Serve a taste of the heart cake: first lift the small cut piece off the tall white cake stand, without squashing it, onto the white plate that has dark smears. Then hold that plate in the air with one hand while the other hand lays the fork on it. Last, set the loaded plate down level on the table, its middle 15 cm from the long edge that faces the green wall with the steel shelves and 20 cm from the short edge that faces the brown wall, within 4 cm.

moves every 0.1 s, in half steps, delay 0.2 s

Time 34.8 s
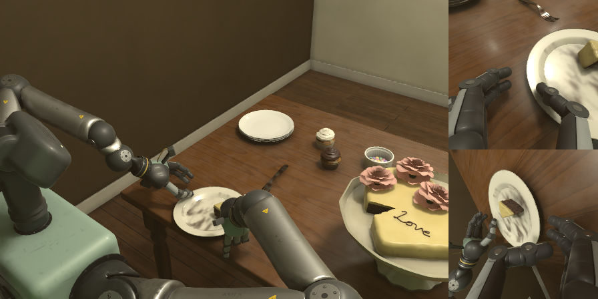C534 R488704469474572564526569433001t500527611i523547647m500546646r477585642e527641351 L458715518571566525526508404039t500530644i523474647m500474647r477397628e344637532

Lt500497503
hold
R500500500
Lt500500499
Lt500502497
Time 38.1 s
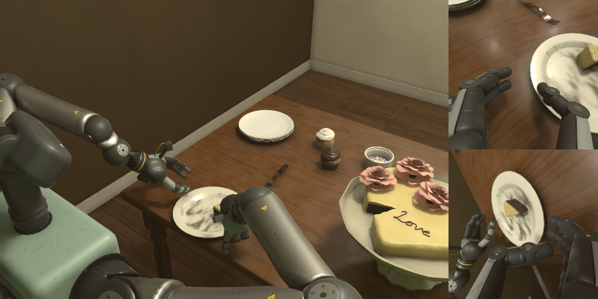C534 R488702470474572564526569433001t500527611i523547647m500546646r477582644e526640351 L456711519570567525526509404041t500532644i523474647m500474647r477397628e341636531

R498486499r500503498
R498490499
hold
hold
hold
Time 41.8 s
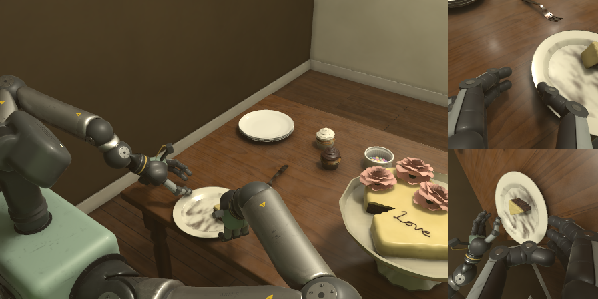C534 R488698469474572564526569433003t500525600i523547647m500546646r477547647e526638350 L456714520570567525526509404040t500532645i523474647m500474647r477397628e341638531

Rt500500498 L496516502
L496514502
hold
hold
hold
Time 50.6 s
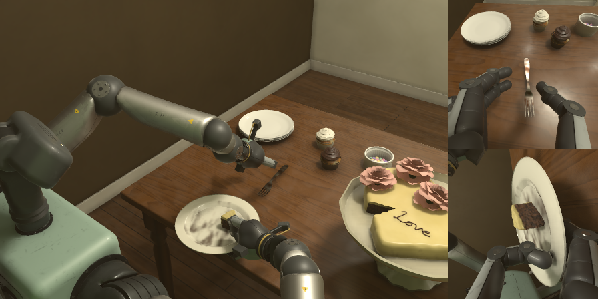C534 R489696455443533576521595475002t500521598i523541647m500541647r477541647e517669323 L519696523541562567581509442039t500530646i523474647m500474647r477397628e422627492

L514526525
L504514515
L498502506
hold
hold
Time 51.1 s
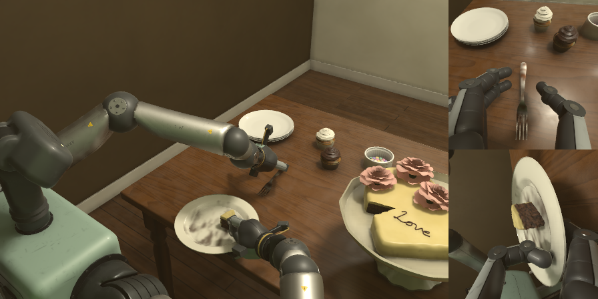C534 R489696455443533576521595475002t500522598i523541647m500541647r477541647e517670323 L524702528540562568582509444039t500530646i523474647m500474647r477397628e426633491

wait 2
R497498500
L494496501
hold
R496498499501500498500
hold
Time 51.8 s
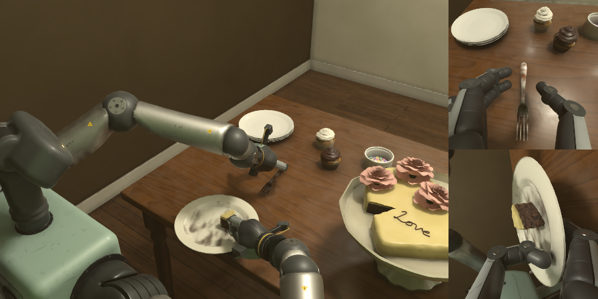C534 R489696455443533576521595475002t500521598i523541647m500541647r477541647e517669323 L523702529540562568582509444039t500530646i523474647m500474647r477397628e426633491

R498496499
L497508500
L497524500
L497538500
L497548500
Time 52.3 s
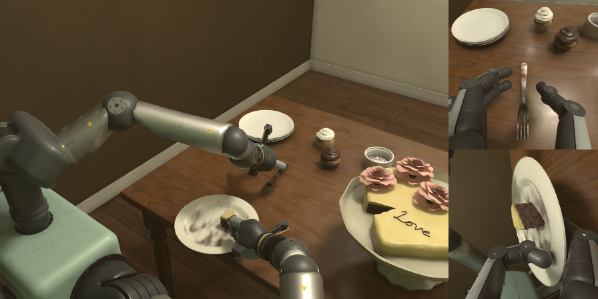C534 R489696455444533576521594475002t500522598i523541647m500541647r477541647e517669323 L523703529540562568582509444039t500530646i523474647m500474647r477397628e426634492

L497544500e509538512
L496538499e508538513
L497524500
hold
hold
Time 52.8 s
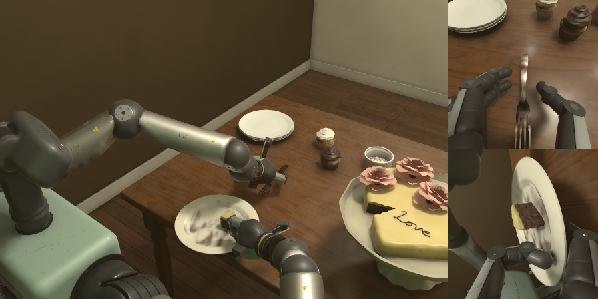C534 R489696455444533576521594475002t500521598i523541647m500541647r477541647e517669323 L523715529540562568582509444039t500530646i523474647m500474647r477397628e428641494

L496498499
hold
L497500500
L497504500
L498508499
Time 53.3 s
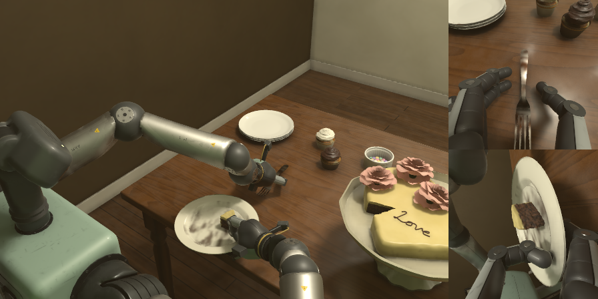C534 R489696455444533576521594475002t500522598i523541647m500541647r477541647e517669323 L523716529540562568582509444039t500530646i523474647m500474647r477397628e428642494

L498508499
L496508499
L496508499
L497508500
L497498500
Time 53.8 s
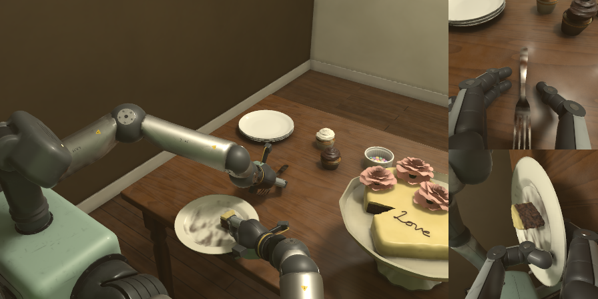C534 R489696455444533576521594475002t500522598i523541647m500541647r477541647e517669323 L523718529540562568582509444039t500530646i523474647m500474647r477397628e428643494

hold
hold
hold
hold
hold
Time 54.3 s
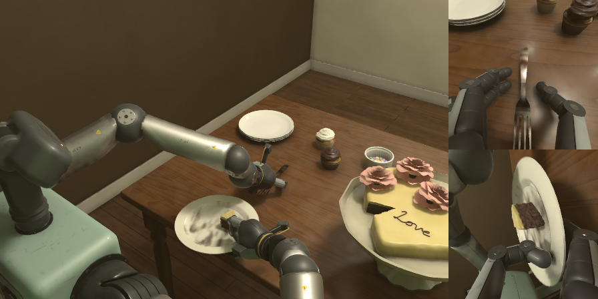C534 R489696455444533576521594475002t500522598i523541647m500541647r477541647e517669323 L523718529540562568582509444039t500530646i523474647m500474647r477397628e428643494

Lt500498498i500507501m500507501
Lt500485499i500508500
Lt500484500i500509500m500508501
Lt500487500i500510499m500509499
Li500510499m500510499
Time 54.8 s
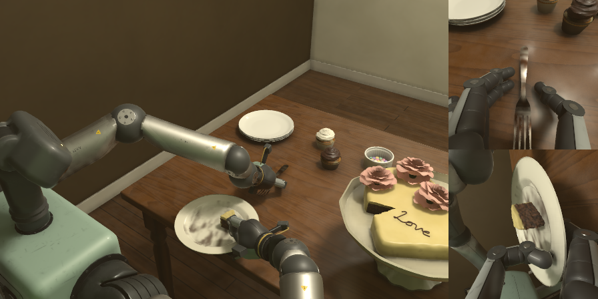C534 R489696455444533576521594475002t500522598i523541647m500541647r477541647e517669323 L523718529540562568582509444021t500519646i523482647m500481648r477397628e428643494

Li500510498m500510498
Li500509498m500509499
Lm500506499
Lm500503499
Lt500496499m500504498
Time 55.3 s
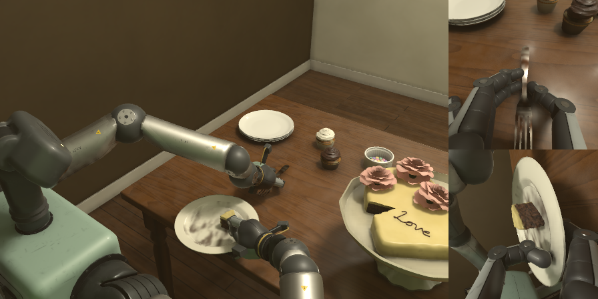C534 R489696455444533576521594475002t500521598i523541647m500541647r477541647e517669323 L523718529540562568582509444005t500515645i523494645m500492647r477397628e428643494

Lt500493499m500505497
Lt500491499m500506497
L496494499t500492498m500507496
L496482499m500509496
L497468500m500511495
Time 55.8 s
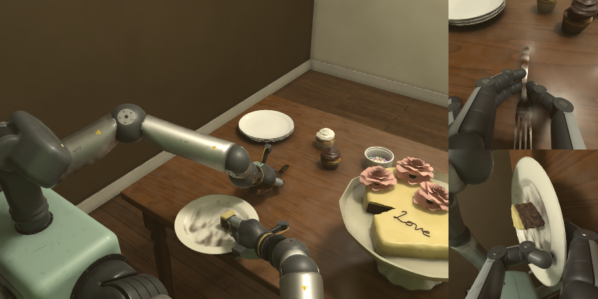C534 R489696455444533576521594475002t500522598i523541647m500541647r477541647e517669323 L523718529540562568582509444003t500512646i523495645m500492646r477397628e428643494

L498452499
L497442498
L496436499502500501500
L496436499
L497436500
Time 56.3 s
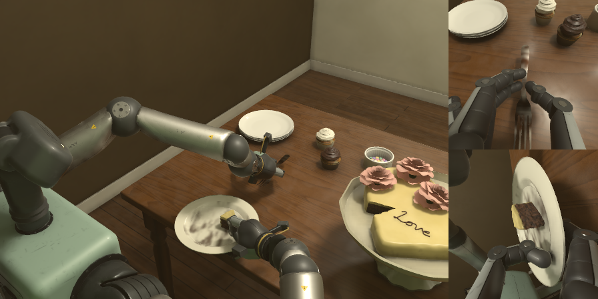C534 R489696455444533576521594475002t500521598i523541647m500541647r477541647e517669323 L523705529540562568582509444002t500512646i523495645m500492646r477397628e426636493

L497440500
L497452500
L497464500
L496482499
hold
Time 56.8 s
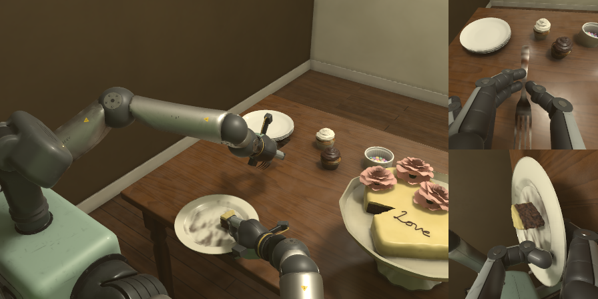C534 R489696455444533576521594475002t500522598i523541647m500541647r477541647e517669323 L523692529540562568582510444002t500512646i523495645m500492646r477397628e424630492

hold
L497496500
R497496500 L496496499500502500500
R495496514500502500500 L480490500500506500500
R491496531500506500500 L460484503500510500500
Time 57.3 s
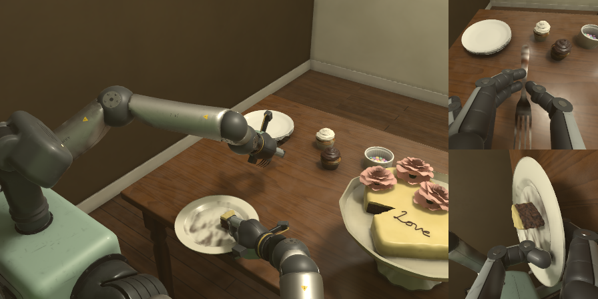C534 R489696455444533576521594475002t500521598i523541647m500541647r477541647e517669323 L523691529540562568582510443002t500512646i523495645m500492646r477397628e424629492

R488496546502510501500 L436476505500516500500
R487496553502512501500 L422470504500522500500
R487494558500512500500 L410468500498526499500
R488494559500512500500 L406470494500528500500
R489494557502512501500 L411476485500528500500
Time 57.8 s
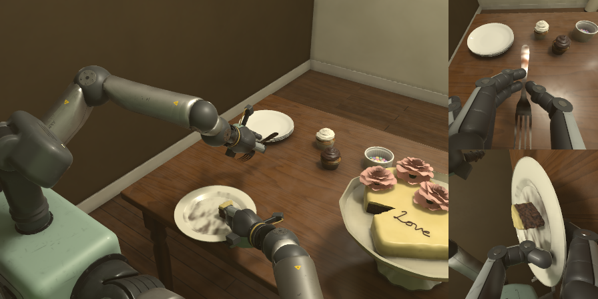C534 R487696470451534580519594472002t500522598i523541647m500541647r477541647e523651335 L503684529553561559569510428002t500512646i523495645m500492646r477397628e402619508

R489494557502512501500 L415482476500528500500
R489494557503512500500 L418490466500528500500e398494536
R488494559503512500500 L420496457499528502500e405498529
R489494557502512501500 L425502451499526502500e415506526
R489494554500510500500 L433506452500524500500e426514522
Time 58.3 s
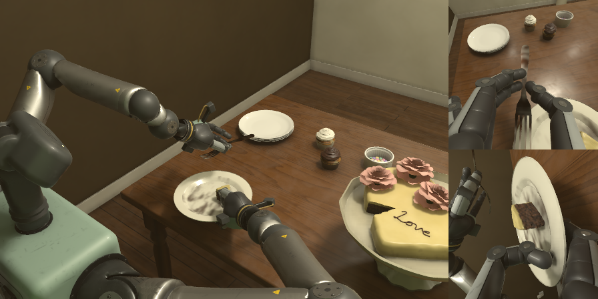C534 R485695485459533585516594471002t500521598i523541647m500541647r477541647e527640355 L483681521565561545550510414002t500512646i523495645m500492646r477397628e373615519

R491496546500510500500 L451520463500520500500e447520520
R493494535502508501500 L468532473499514502500
R495496516 L482536487
L492536494
L498532499
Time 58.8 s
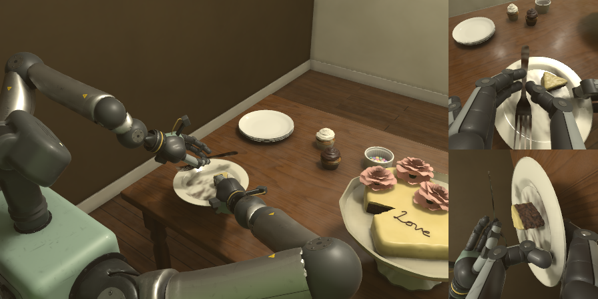C534 R483695496465534587514594469002t500522598i523541647m500541647r477541647e528636368 L472688512571562534537510407002t500512646i523495645m500492646r477397628e361620524

L500528497
R498496499 L498514499
hold
R498496499501500498500
hold
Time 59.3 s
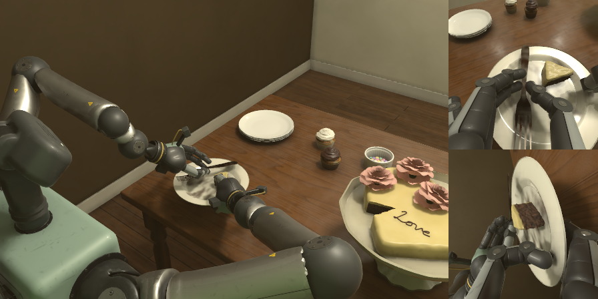C534 R483695496465533587514594470002t500522597i523541647m500541647r477541647e528636368 L472694512571562534537510407002t500512646i523495645m500492646r477397628e363623526

hold
hold
L500498497
hold
hold
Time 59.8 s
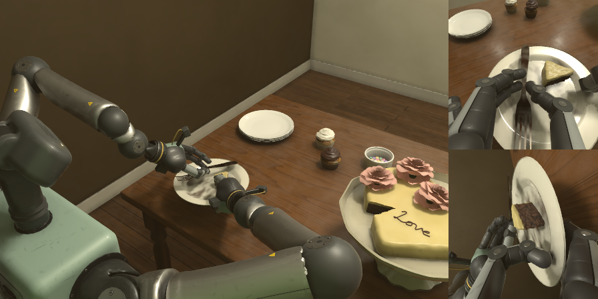C534 R483695496465534587514594470002t500522598i523541647m500541647r477541647e528636368 L472694512571562534537510407002t500512646i523495645m500492646r477397628e363623526

hold
L498500499
L498504499
L498508499
L497508498
L497508498
